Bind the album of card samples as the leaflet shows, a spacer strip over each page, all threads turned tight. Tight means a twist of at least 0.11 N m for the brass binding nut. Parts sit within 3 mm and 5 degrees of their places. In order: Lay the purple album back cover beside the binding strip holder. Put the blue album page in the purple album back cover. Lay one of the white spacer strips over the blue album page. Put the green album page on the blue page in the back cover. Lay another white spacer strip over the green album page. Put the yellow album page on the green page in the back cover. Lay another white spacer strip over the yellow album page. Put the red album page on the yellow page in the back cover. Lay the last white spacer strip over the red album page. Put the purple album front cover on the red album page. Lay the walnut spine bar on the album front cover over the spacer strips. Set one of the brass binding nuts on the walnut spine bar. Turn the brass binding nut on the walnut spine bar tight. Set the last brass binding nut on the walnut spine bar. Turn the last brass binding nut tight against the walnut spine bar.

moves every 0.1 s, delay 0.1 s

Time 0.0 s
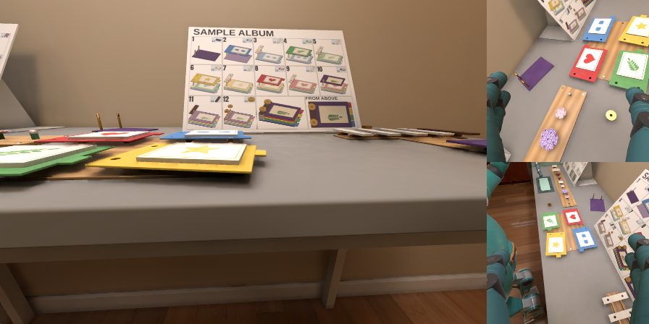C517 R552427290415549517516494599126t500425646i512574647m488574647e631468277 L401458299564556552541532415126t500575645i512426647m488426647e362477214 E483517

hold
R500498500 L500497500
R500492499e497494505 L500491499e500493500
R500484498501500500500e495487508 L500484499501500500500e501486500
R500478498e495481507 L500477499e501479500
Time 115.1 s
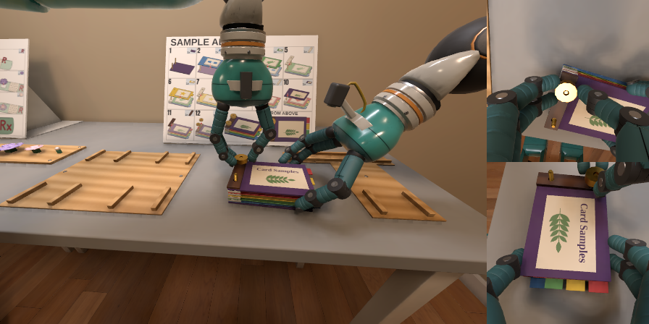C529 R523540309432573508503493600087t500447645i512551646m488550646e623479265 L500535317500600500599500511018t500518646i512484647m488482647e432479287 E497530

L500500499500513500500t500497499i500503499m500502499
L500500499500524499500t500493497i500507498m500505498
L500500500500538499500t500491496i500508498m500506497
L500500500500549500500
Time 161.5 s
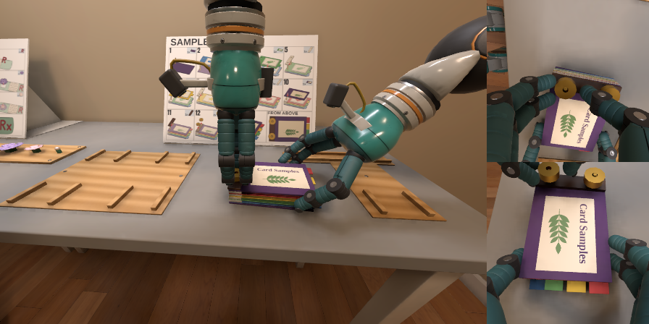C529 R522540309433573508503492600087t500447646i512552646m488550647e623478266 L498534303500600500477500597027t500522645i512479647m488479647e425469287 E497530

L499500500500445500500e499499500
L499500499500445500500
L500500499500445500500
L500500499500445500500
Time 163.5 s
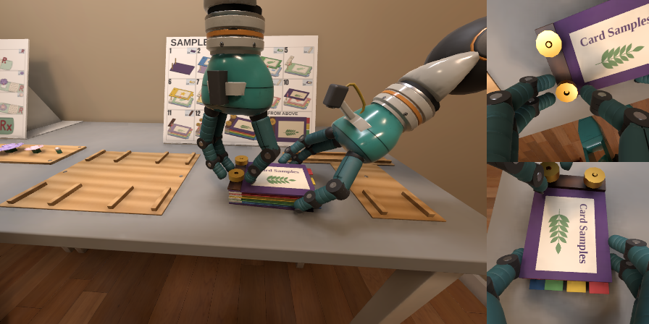C529 R522541309433573508503492600087t500447646i512552646m488550647e623478266 L498534303500600500592500460027t500522645i512478647m488479647e425473287 E497530

L500500500500480500500
hold
hold
hold
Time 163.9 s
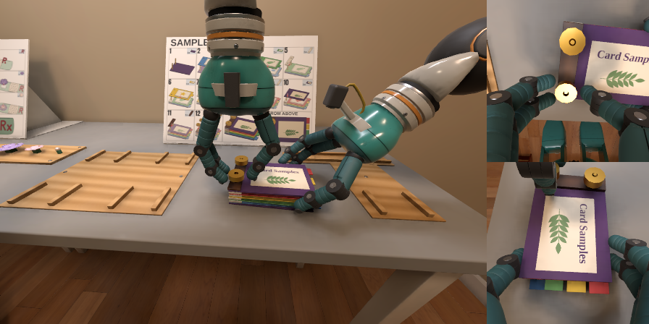C529 R522541309433573508503492600087t500447646i512552646m488550647e623478266 L498535303500600500600500493027t500522645i512478647m488479647e425473287 E497530

Lt500492500i500508500m500505500
L500501500t500490500i500510500
L500501500501501500500t500495500i500505500m500505500
L500500500500504500500t500501500i500502500m500501500
L500500499500513500500t500496498i500503498m500504498
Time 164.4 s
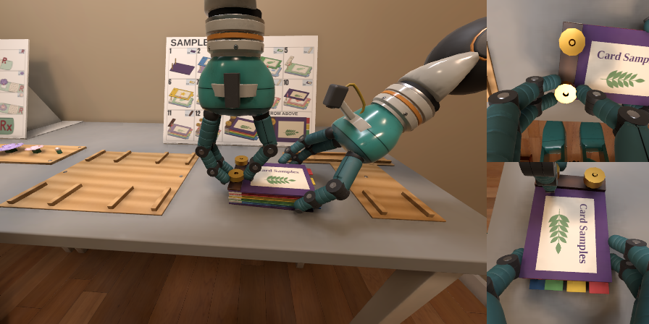C529 R522541309433573508503492600087t500447646i512552646m488550647e623478266 L499535303500600500600500491018t500517646i512484647m488482647e425473287 E497530

L500501499500524500500t500491496i500506497m500507497
L500500499500538500500t500487495i500508497m500508497
L500500499500549500500
L499500500500554500500t500489496
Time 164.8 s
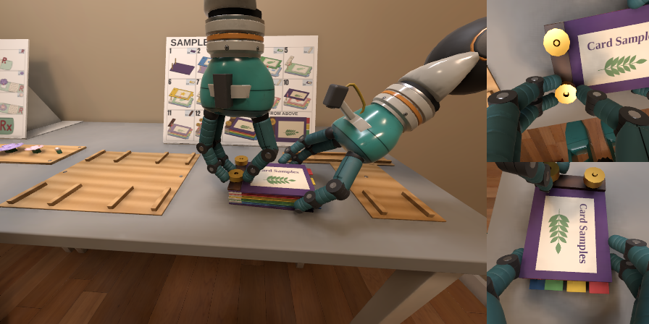C529 R522541309433573508503492600087t500447646i512552646m488550647e623478266 L499535303500600500590500457016t500517645i512485646m488483646e425473287 E497530

L499500500500555501500m500508498e500494501
Ri500494501m500495500 L499500500500555501500
L499500500499555500500
L499500501499555500500
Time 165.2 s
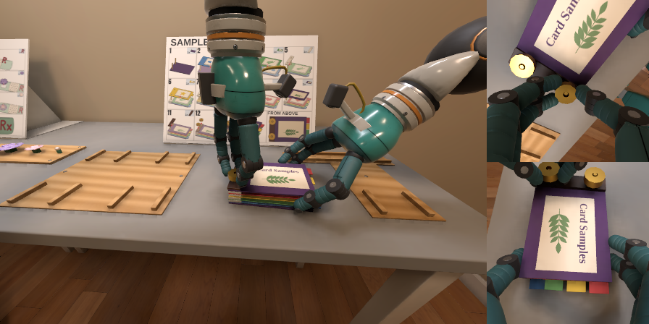C529 R522540309433573508504492600087t500447646i512552646m488550647e623478266 L498535303500600500520500402015t500516645i512485646m488483646e425471287 E497530

L499500501500555500500
L499500501500556500500e499495500
L499500501499556500500
L500500501499555500500
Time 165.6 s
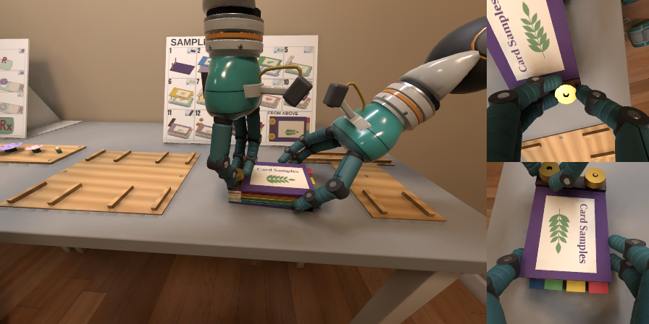C529 R522540309433573508504492600087t500447646i512552647m488550647e623478266 L498535303500600500449500414015t500516645i512486646m488483647e425470287 E497530

L500500502500555500500
L500500502500555500500
L501500501500553500500e500496500
L501500501500540500500
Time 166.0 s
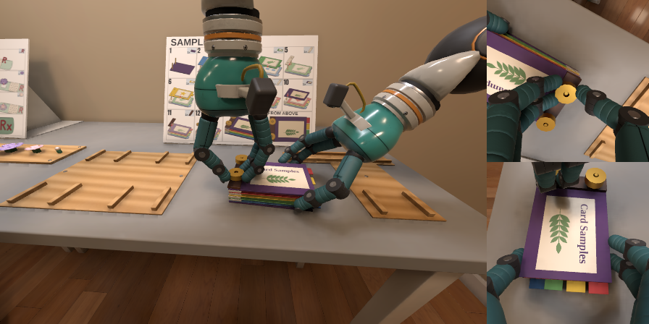C529 R523540309433573509504492600087t500447646i512552647m488550647e623478266 L498535303500600500402500480015t500517645i512486646m488483647e425470287 E497530

L501500501500526500500
L501500501499519500500
L501499501500518500500
L502500501500518500500
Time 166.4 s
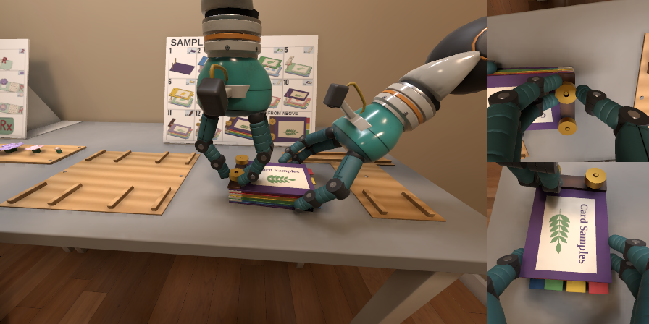C529 R523540309433573509504492600087t500447646i512552647m488550647e623478266 L497535303500600500404500526015t500517645i512486646m488483647e425469287 E497530

L502500501500518500500
L502500500500518500500
L502500500500519499500
L502500501500519499500
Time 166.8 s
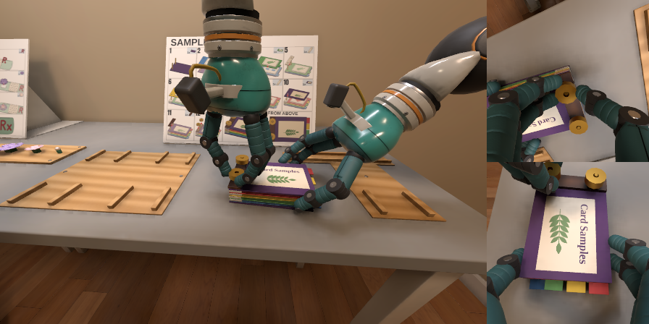C529 R523540309433573509504492600087t500447646i512552647m488550647e623478266 L497535303499600500414499552015t500517645i512486646m488483647e425469287 E497530

L502500501500518500500
L502500500500518500500
L502500500500521500500
L502500500500533500500e502496501
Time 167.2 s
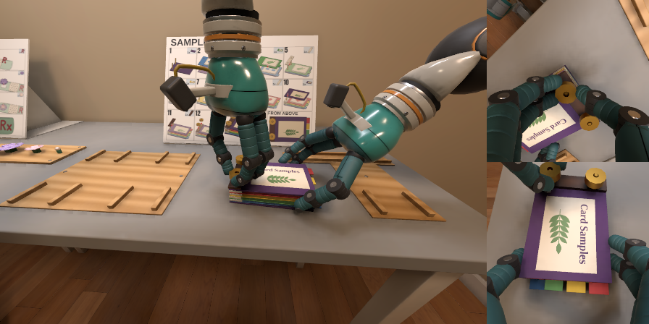C529 R523540309433573509504492600087t500447646i512552647m488550647e623478266 L497535303500600500432500573015t500517645i512486646m488483647e425469287 E497530

L503500500500547500500
L503500500500554500500
L503499500499555499500
L503500499499556499500
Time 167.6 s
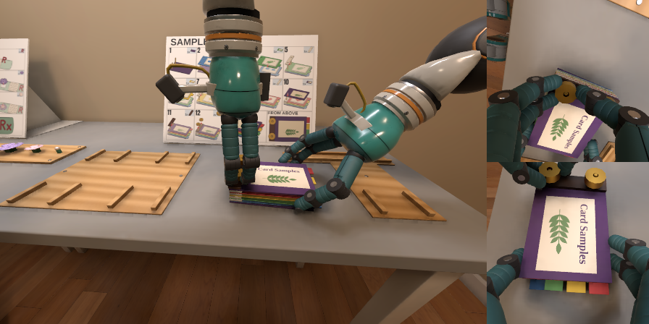C529 R523540309433573508504492600087t500447646i512552647m488550647e623478266 L498535304499600500489499599015t500517645i512485646m488483647e425468287 E497530

L502500499500556500500e502497500
L502500499500555500500
L502500499500554500500
L502500499500546500500
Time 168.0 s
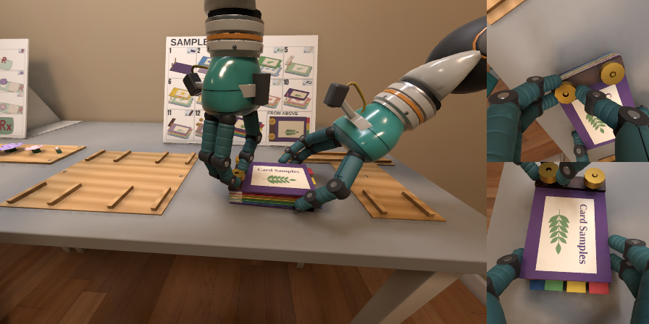C529 R523540309433573508504492600087t500447646i512552647m488550647e623478265 L498535303500600500566500575015t500516645i512485646m488483647e425468287 E497530

L501500499499535500500
L501500499499520500500
L500500499500507500500
hold
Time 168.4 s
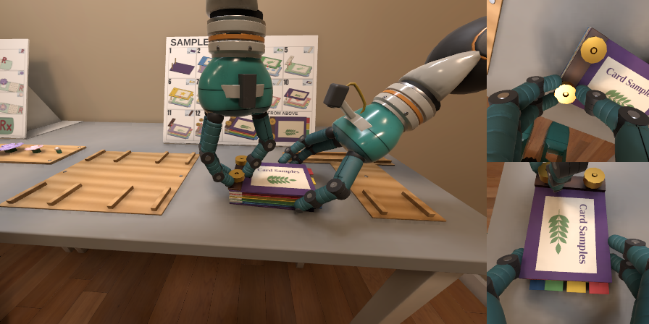C529 R523540309433573508503492600087t500447646i512552647m488550647e623478266 L498535303499600500595501531015t500516645i512485646m488483647e426468287 E497530

hold
Lt500492497i500505498m500507498
L500500500500499499500t500497499i500502499m500502499
L500500500500498499500t500501500i500499500m500499500
L500500500500496500500t500502500i500498500m500498500
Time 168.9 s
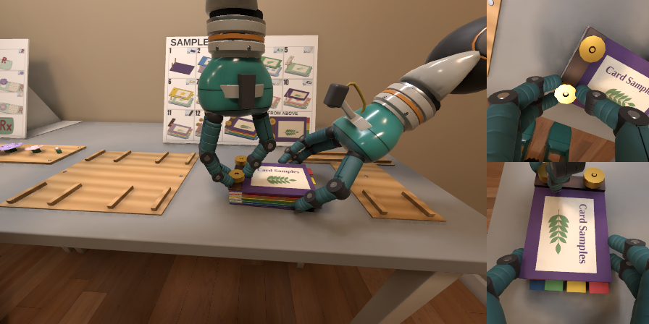C529 R523540309433573508503492600087t500447646i512551647m488550647e623478266 L498535303500600500595500530016t500516645i512485646m488482647e425468287 E497530

L500499500500488500500t500503500i500497500m500497500e501496500
L500499500500476500500t500504500i500496500m500496500
L500499501500462500500
L499500501500451500500i500497500m500499500
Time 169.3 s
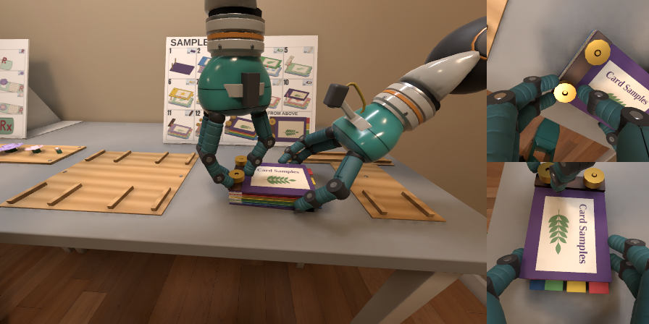C529 R522541309433573508503492600087t500447646i512551647m488550647e623478266 L498535303500600500583500555024t500520645i512481647m488478647e425468287 E497530

L499499500500446500500
L499498500500445500500t500501500e500498500
L499499500500445500500
L499500500500444500500
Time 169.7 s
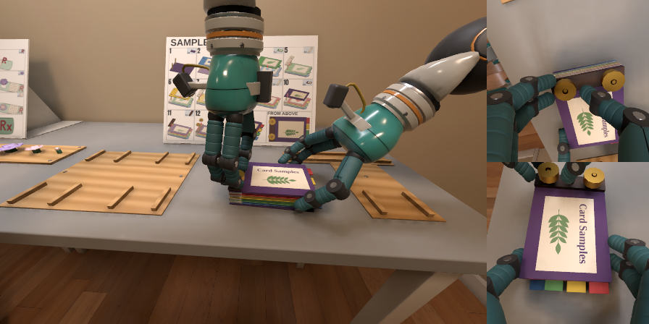C529 R522541309433573508503492600087t500447646i512551647m488550647e623478266 L498534303500600500528500596027t500522645i512479647m488478647e425468287 E497530

L499501500500444500500
L500500500500445501500e501498501
L500500500500445501500
L500500500501445500500
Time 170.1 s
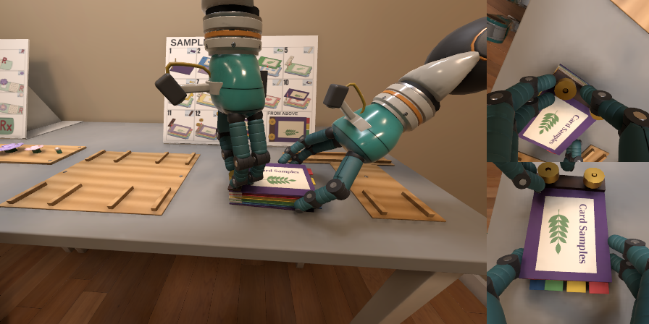C529 R522541309433573508503492600087t500447646i512551647m488550647e623478266 L498534303500600500447500585027t500522646i512479647m488478647e425468287 E497530

L499499499501445500500
L499500499500445500500
L500500500500445500500e500499500
L500500500500445500500
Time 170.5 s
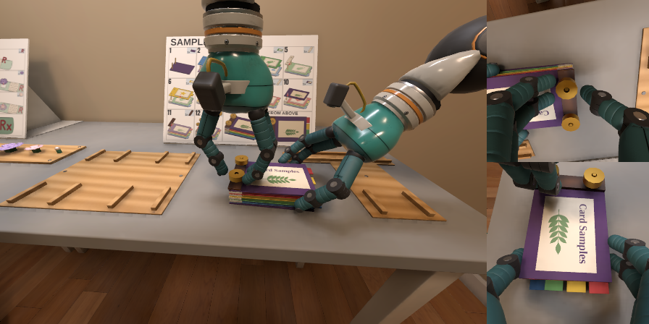C529 R523540309433573508503492600087t500447646i512551647m488550647e623478266 L498534303500600500400500508027t500522646i512479647m488478647e425469287 E497530

L500500500501444500500
L500501499500444500500
L500500499500445500500e500500500
L501500500501445500500
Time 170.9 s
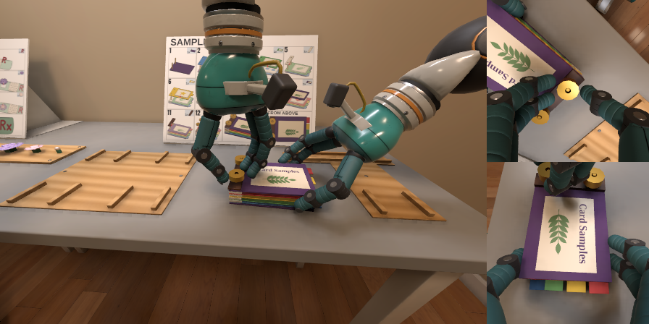C529 R522540309433573508503492600087t500447646i512551647m488550647e623478266 L498534303500600500428500431027t500522646i512479647m488478647e425469287 E497530

L501499500501445500500
L501500500500445500500
L500500500500445499500e500500500
L500500500500445500500
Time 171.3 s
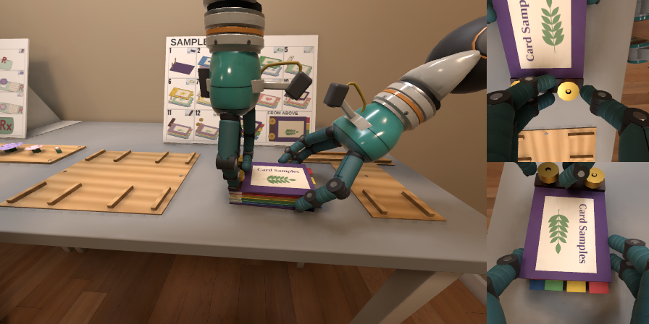C529 R522540309433573508503492600087t500447646i512551647m488550647e623478266 L498534303500600500502500400027t500522646i512479647m488478647e425470287 E497530

L500500500500445500500
L501501500501445500500
L500502500501445500500
L500502500500446500500e501501500
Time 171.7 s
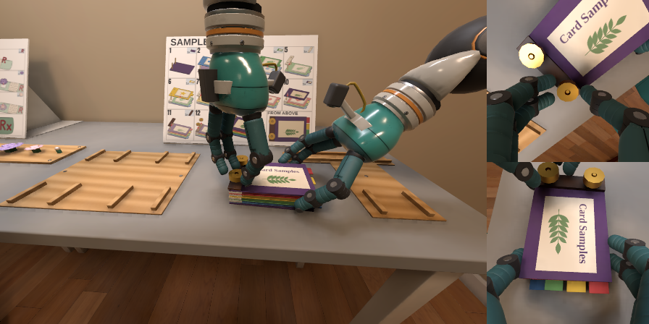C529 R522540309433573508503492600087t500447646i512551647m488550647e623478266 L498534303500600500576500434027t500522646i512479647m488478647e425471287 E497530

L500501501500454500500
L501500501500465500500
L500501500500480500500
L500500500500493500500
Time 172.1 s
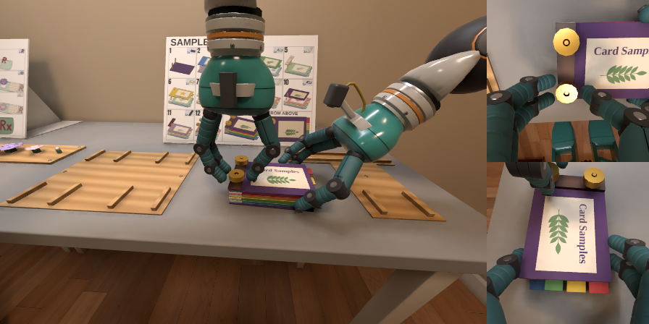C529 R522540309433573508503492600087t500447646i512551647m488550647e623478266 L499535303500600500599500487027t500522646i512479647m488478647e425472287 E497530

L500500500
hold
Lt500496500i500504500m500505500
Lt500495500i500505500m500506500
L500500500500501500500t500495500i500505500m500506500
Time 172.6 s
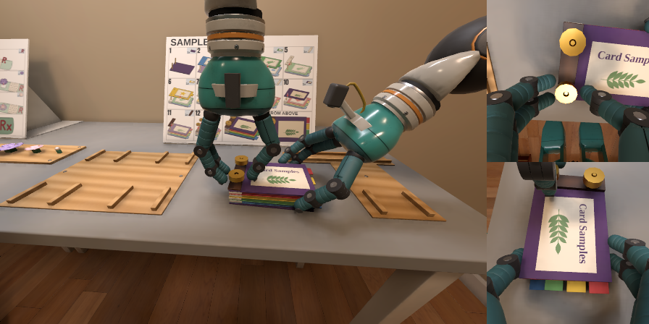C529 R522540309433573508503492600087t500447646i512551647m488550647e623478266 L499535303500600500600500493026t500522646i512479647m488479647e425472287 E497530

L500500500500502500500t500495500i500505500m500506500
L500500500500504500500t500499500i500505500m500501499
L500500500500512500500t500498499i500501500m500503499
L500500499500524500500t500494497i500503498m500506497
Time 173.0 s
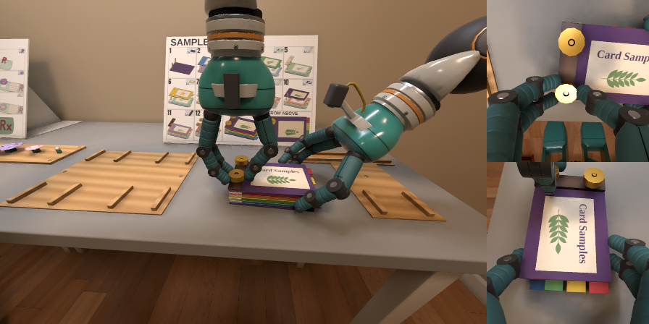C529 R522540309433573508503492600087t500447646i512551647m488550647e623478266 L499535303500600500599500490017t500518646i512485647m488483648e425472287 E497530

L500500499500538500500t500491497i500504498m500508498
L500500500500549500500t500492497m500507498e500496500
L500500500500554500500i500505498
L500500500500556500500
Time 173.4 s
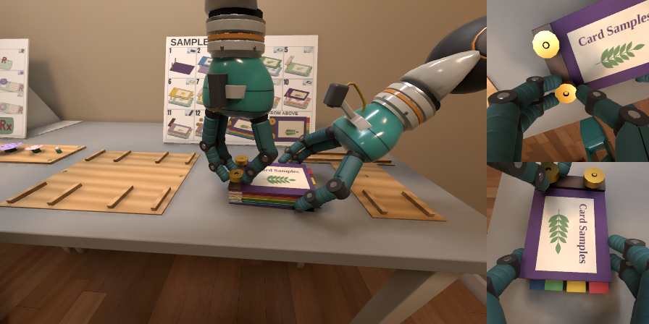C529 R522540309433573508503492600087t500447646i512551647m488550647e623478266 L499535303500600500580500440015t500516645i512485646m488484647e425471287 E497530

L499500500499556500500m500507497
L499500500499555500500t500491497i500506498m500508497e499496500
L500500500500555500500t500490496m500509497
L500499500500555500500i500506498
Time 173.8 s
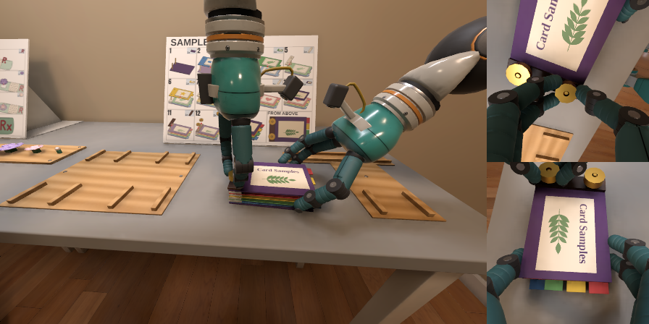C529 R522540309433573508504492600087t500447646i512551647m488550647e623478266 L498535302500600500499500400015t500517645i512486646m488484646e425470287 E497530

L499500501500555500500t500493497i500504499m500506498
L499500501499555500500t500492497m500507498
L500500501499556500500t500493497m500506498e500496500
L500500501500556500500t500491497m500507498
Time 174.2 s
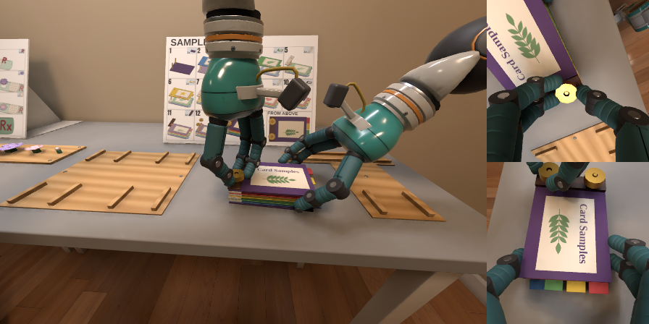C529 R523540309433573508504492600087t500447646i512551647m488550647e623478266 L498535303500600500425500434015t500517645i512486646m488484647e425469287 E497530

L500499501500555500500t500490496i500505498
L500500501500555500500t500489496i500506498m500508498
L501500501500556500500m500508497
L501500501500553500500e501496501
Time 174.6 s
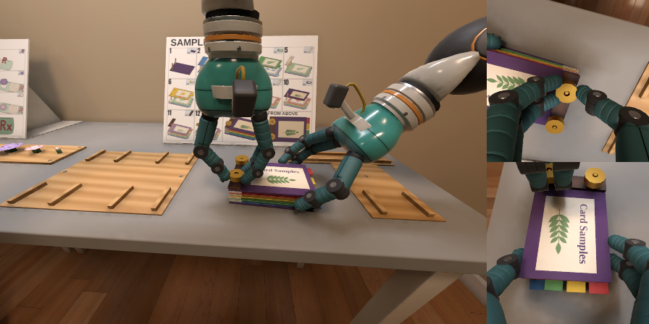C529 R523541309433573508504492600087t500447646i512552647m488550647e623478266 L498535303500600500401500511015t500517645i512486646m488485647e425469287 E497530

L501500501499540500500
L501499501500526500500
L501499501500519500500
L501500500500518500500
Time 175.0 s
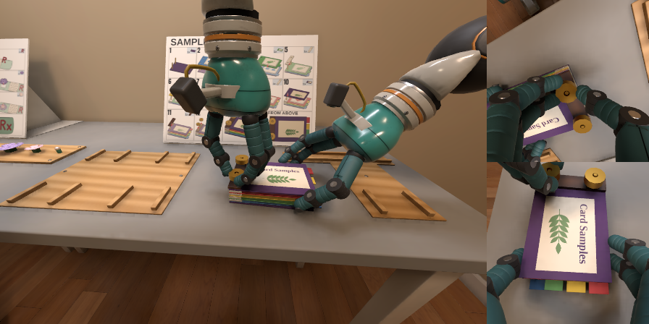C529 R523540309433573508504492600087t500447646i512552647m488550647e623478266 L498535303500600500419500558014t500517645i512486646m488485646e425468287 E497530

L502500500500518500500
L502499500500518500500
L501499500500519500500
L501500500500519500500
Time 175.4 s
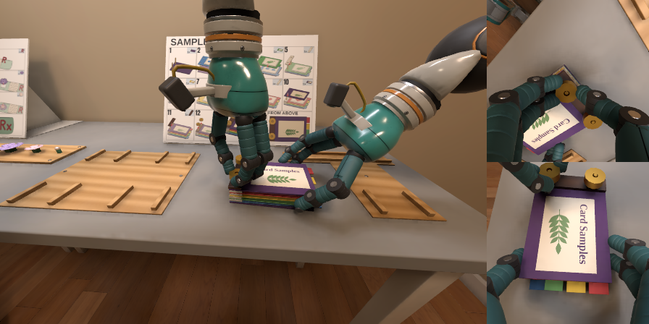C529 R523540309433573508504492600087t500447646i512552647m488550647e623478266 L498535303500600500437500578014t500517645i512486646m488485646e425468287 E497530

L501500500500518500500
L501500500500518500500
L501500500500518500500
L501499500500520500500
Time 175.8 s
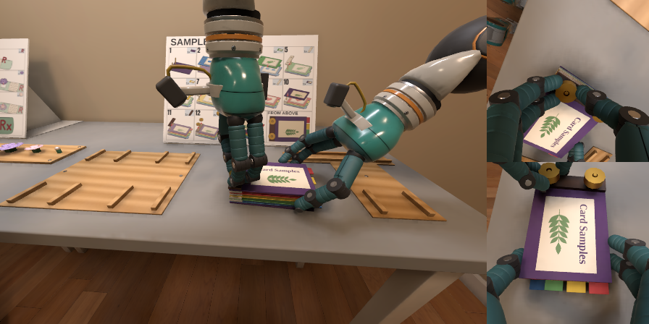C529 R523540309433573508504492600087t500447646i512552647m488550647e623478266 L498535303500600500462500592014t500517645i512486646m488485646e425468287 E497530

L502499500500533500500e501496500
L502500500499548500500
L502500500499554500500
L501500500500555500500
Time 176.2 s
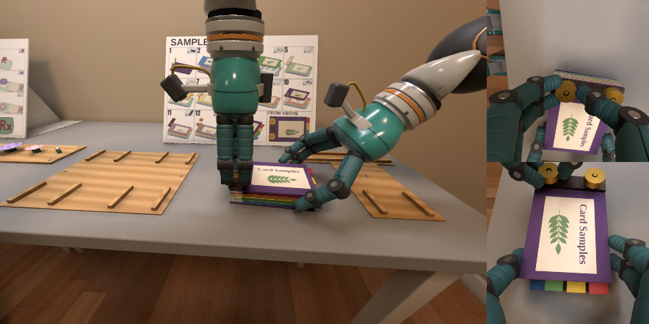C529 R523540309433573508504492600087t500447646i512552647m488550647e623478266 L498535303500600500522500598014t500516645i512486646m488484647e426468287 E497530

L501500500500555499500
L501500499499554500500e501497500
L501499499500546500500
L501500499500536500500
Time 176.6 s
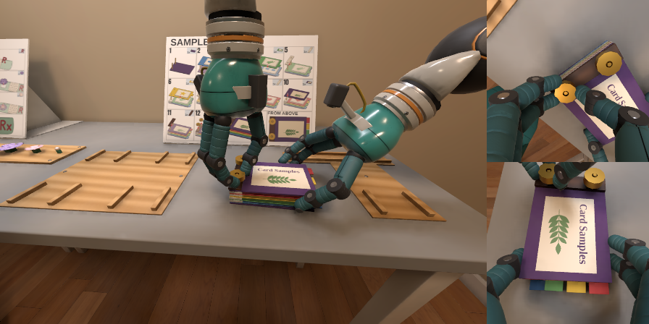C529 R523540309433573508504492600087t500447646i512552647m488550647e623478266 L499535303500600500585500552014t500516645i512485646m488484647e426467287 E497530

Ri500496500 L500500500500520500500t500492497i500506498m500507498
L500499500500507500500t500491496i500507497m500508497
Lt500494497i500505498m500506498
hold
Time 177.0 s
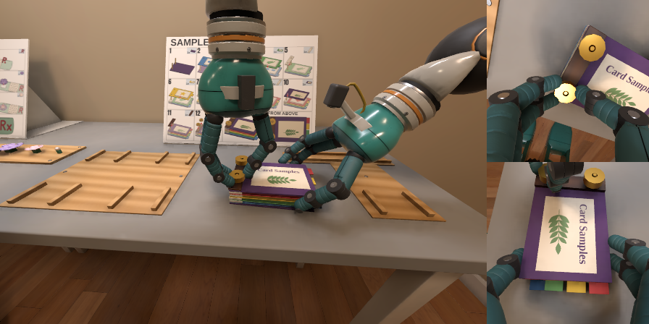C529 R523541309433573508503492600087t500447646i512552647m488550647e623478266 L499535303500600500596500528014t500516645i512485646m488484647e426468287 E497530

L500500500t500495499i500504499m500505499
L500500500500499500500t500498500i500501500m500502500
L500500500500498500500t500501500i500499500m500499500
Lt500502500i500498500m500498500
L500500500500497500500t500503500i500497500m500497500
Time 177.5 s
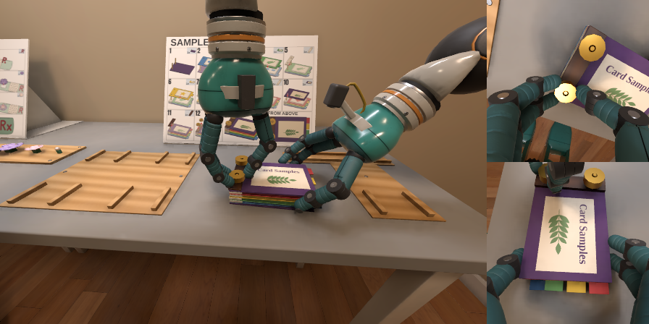C529 R523541309433573508503492600087t500447646i512552647m488550647e623478266 L499535303500600500595500530017t500517645i512484647m488483647e426468287 E497530

L500499500500488500500t500504500i500496500m500496500
L500499500500476500500
L499499500500461500500e500498500
L499499501500450500500
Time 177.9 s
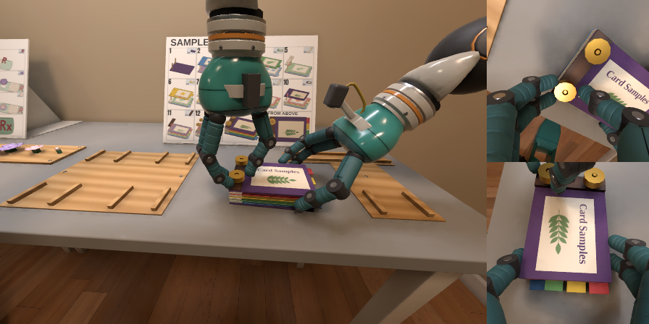C529 R523541309433573508503492600087t500447646i512552647m488550647e623478266 L499535303500600500588500548024t500521645i512481647m488479647e426468287 E497530

L499499501500446500500i500499500
L499499500500445500500i500499500m500500499
L500499500501445500500t500501500i500499500e499498500
L500500500501445500500
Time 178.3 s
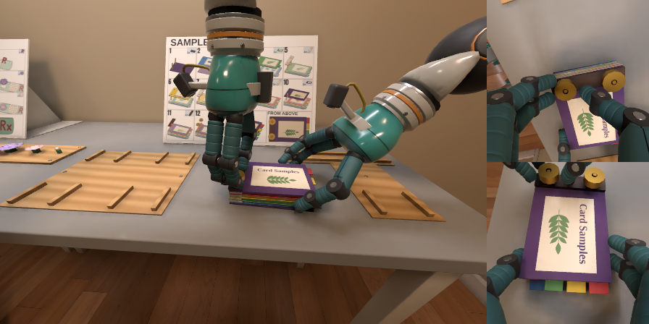C529 R522541309433573508503492600087t500447646i512552647m488550647e623478266 L498534303500600500518500598026t500522645i512479647m488478647e425468287 E497530

L499500500500445500500
L499500500500445500500
L499500500500444500500e499499500
L500500499500444500500
